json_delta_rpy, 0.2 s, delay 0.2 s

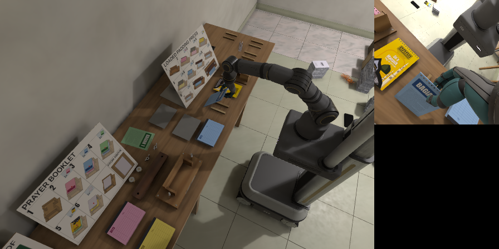R 536 12 119, 54 -2 -84, -84 3 -54, 19, tips 13 24 105, 18 56 105, 4 56 105. Base. Camera 302 890 1097, 26 -50 -82, -89 -46 0

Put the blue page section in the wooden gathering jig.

{}
